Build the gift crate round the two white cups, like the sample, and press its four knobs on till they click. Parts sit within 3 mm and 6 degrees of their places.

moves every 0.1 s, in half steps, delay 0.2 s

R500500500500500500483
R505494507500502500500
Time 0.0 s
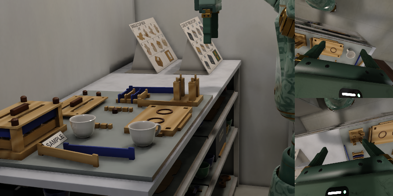C515 R561552696500600500470500404110e599499757 L546547579499600500470500405110e613486554

R508486516500506500473 L502498499
R516494539500516500500
R526518567500526500483
R530536587500534500500
R532542593500536500482
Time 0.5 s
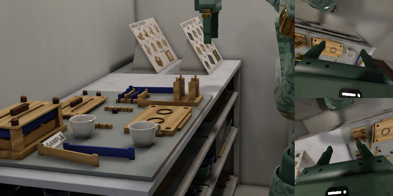C515 R564552702500600500462500407061e601499761 L546547579499600500470500405110e613486554

R534542592500536500500
R534540592500536500500
R535542596501536497500
R535542596501536497500
R533542594502536499500
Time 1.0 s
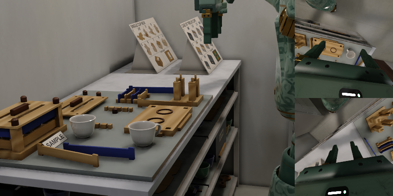C515 R574564730500600499431499428040e620509786 L546547579499600500470500405110e614486554

R533542594502536499500
R535544594502536499500
R535544596502536499500
R533542594502536499500
R531540591502536499500
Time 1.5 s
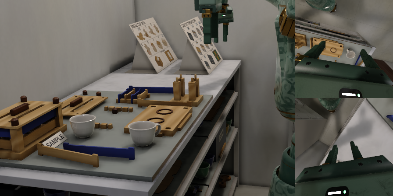C515 R583577756500600499410499456040e641521799 L546547579499600500470500405110e613486554

R528532575502528499500 L500500500
R520522550502518499500
R510512528502512499500
hold
hold
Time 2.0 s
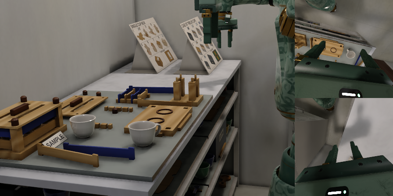C515 R589584772500600499403500477040e654529802 L546547579499600500470500405110e613486554

hold
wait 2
L502502499
L503506497504500499500
L505512496508500499500e500522481
L505518496510502499500e498534471
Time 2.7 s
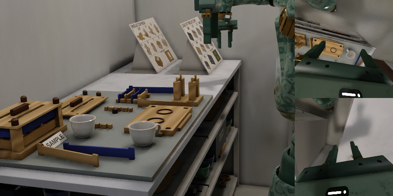C515 R589584773500600500402500478040e655530802 L546547579499600500470500405110e613486554

L505526496514504497500e496542465
L506534500518504496500e493552460
L506540506519506493500e489564457
L505544513521510493500e481574458
L502550523523512494500e475584460
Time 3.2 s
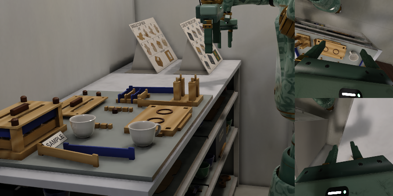C515 R589584773500600500402500478040e655530802 L547553578502599512468511406110e613496545

L500554536525514493500e467592465
L496554550525516493500e457600473
L490552563525516491500e444604484
L485550577522514490500e430598499
L479544592519508489500e419592511
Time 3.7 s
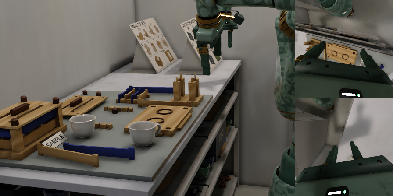C515 R589584773500600500402500478040e655530802 L547568587511594533458534416110e605520535

R501500502 L475534606517502488500e411588529
L475526617512500485500e402576547
L476518627505498483500e395556564
L481510634499496485500e397536576
L490502635492498488500e401516587
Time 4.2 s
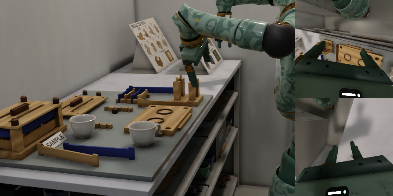C515 R589584773500600500402500478040e655529802 L541579613525585547458553426110e582545541

L499496632487498492500e406498596
L505492625482498498500e418484600
L511490617477498502500e427466608
L516488607475496507500e441452605
L518490593475496513500e455446602
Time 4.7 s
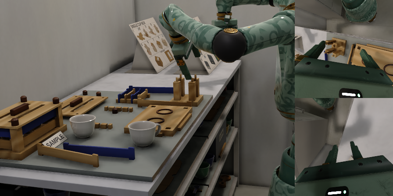C515 R589584773500600500402500478040e655529802 L539580653533587536464547420110e551546573

L517492579474494517500e468444598
L515492567475492519500e480442589
L511492557477492521500e490442582
L509494545482494521500e498448568
L506496536484494520500e503454558
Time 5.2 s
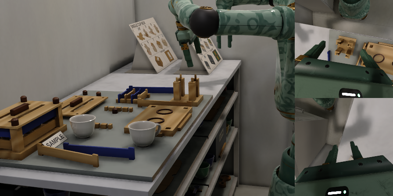C515 R589585773500600500402500478040e655530802 L543578675520597516463522410110e543534595

L505496526487494517500e506460549
L503496520490494514500
L501496515493496511500
L501498508496498508500
hold
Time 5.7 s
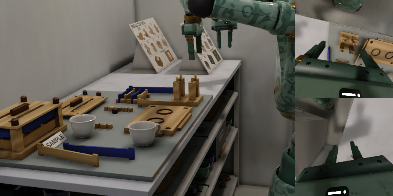C515 R589584773500600500402500478040e655529802 L544576684503600502467502406110e544522611

hold
hold
hold
L502508499500500500460
L501522497500500500460
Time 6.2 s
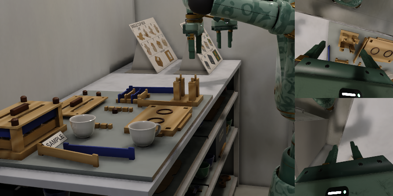C515 R589585773500600500402500478040e655529802 L544576685499600500468500405110e544520613

L499540498500500500460
L499556498500500500470
L499568498
L499572498
L499572498
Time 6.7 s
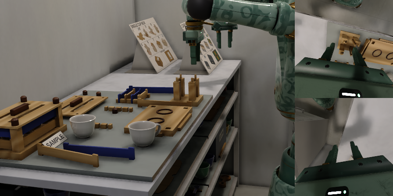C515 R589585773500600500402500478040e655529802 L544587685499600500468499405040e543528614

L499568498503500501500
L500558500
L502544499
L502532499
L500522500
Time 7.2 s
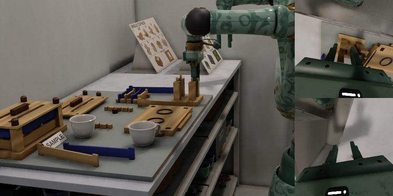C515 R589585773500600500402500478040e655529802 L543604685499600500468500405040e542538614

L500512500
hold
hold
L501498497500500500460
hold
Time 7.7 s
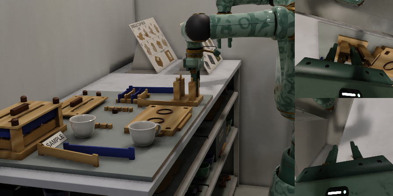C515 R589585773500600500402500478040e655529802 L543610685499600500468500405040e542542614

L500498500
hold
L500496500
L502482499
L502464499
L499440498
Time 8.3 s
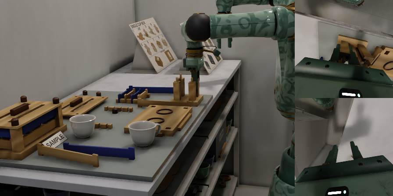C515 R589585773500600500402500478040e655529802 L543609685499600500468500405024e542541614

L498420494
L497412486
L494412477
L486420458
L479436440e509468442
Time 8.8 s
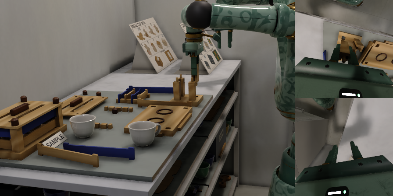C515 R589585773500600500402500478040e655529802 L543592683499600501468500405024e542530611

L474468420e509494427
L469498405498500501500e510514414
L469524405
L470540409
L474550420
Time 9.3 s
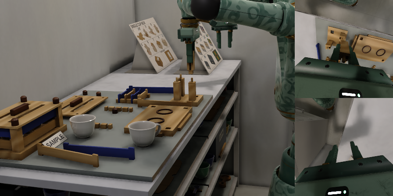C515 R589585773500600500402500478040e655530802 L537579666499600501468500405024e545524593

L479556433
L485564450
L490566465
L496554482
L500538494
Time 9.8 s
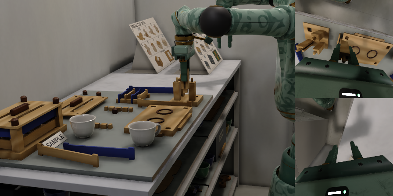C515 R589584773500600500402500478040e655530802 L530595645499600500468500405024e550537575

L501520497
hold
hold
hold
hold
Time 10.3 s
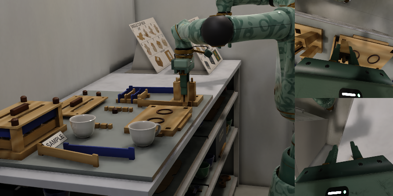C515 R589584773500600500402500478040e655530802 L530603643499600500468500405024e550540574

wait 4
L503502501
L504506501
L502510499
L502512499
L502512499
L500510500
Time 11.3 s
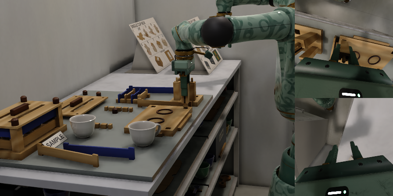C515 R589585773500600500402500478040e655530802 L530604643499600500468500405024e550541574

L500508500
L502510499
L502510499
L500510500
L500510500
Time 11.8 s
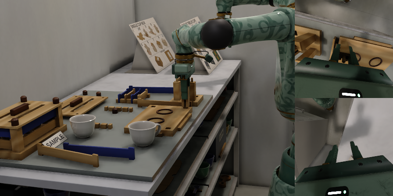C515 R589585773500600500402500478040e655530802 L530608643499600500468500405024e550542574

L502506499
hold
hold
L502500499500500500512
hold
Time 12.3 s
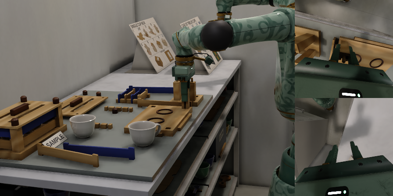C515 R589585773500600500402500478040e655530802 L530609643499600500468500405024e550543574

L500500500
hold
L500492500
L500478500
L500460500
L500438500
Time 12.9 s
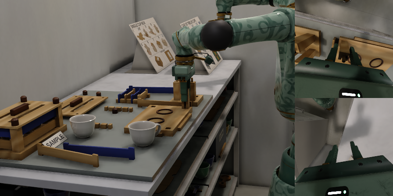C515 R589585773500600500402500478040e655530802 L530608643499600500468500405036e550543574

L503428508
L509432525
L515448548
L524472574
L529490589499500498503
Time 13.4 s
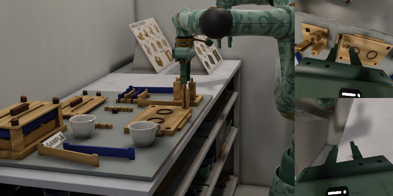C515 R589584773500600500402500478040e655530802 L532590649498600500468500405036e548533579

L530496593
L524498576500502500503
L516504547
L508506523
hold
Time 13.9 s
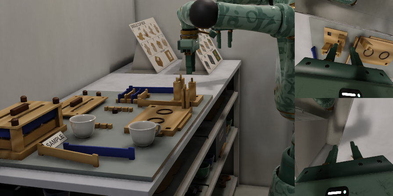C515 R589585773500600500402500478040e655530802 L538589669499600499467499406040e543529596

hold
hold
L502512499
L502526499
L500546500
L500562500503498501500
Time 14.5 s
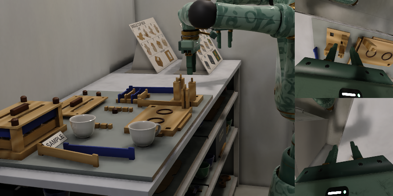C515 R589584773500600500402500478040e655530802 L539591671499600500467499406040e543530599

L500560500
L502550499
L502540499
L502528499
L502514499
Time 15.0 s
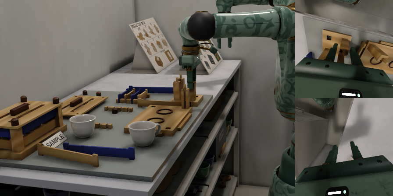C515 R589584773500600500402500478040e655530802 L538606671499600500468500405040e542540600

L500502500500500500460
hold
hold
hold
L502496499
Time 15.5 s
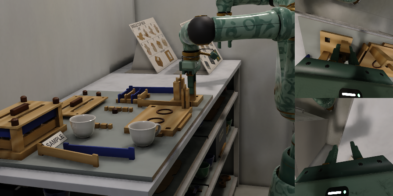C515 R589584773500600500402500478040e655530802 L538610671499600500468500405024e542542600

L502482499e501496497
L499462498
L499438496500502500500
L495420491500506500500
L485416480500512500500
